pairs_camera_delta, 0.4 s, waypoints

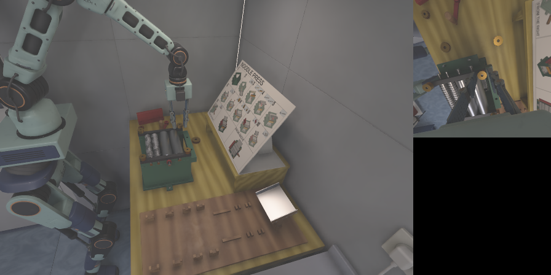R -113 -62 921, -4 79 62, 96 -14 25, 33. Base. Camera 700, 4 -79 -62

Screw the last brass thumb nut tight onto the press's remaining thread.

position x=+0 y=+0 z=+0 rotation rx=+0.8 ry=-16.7 rz=-13.0 grip=-20 | base forward=+0 left=+0 turn_left=+0.0
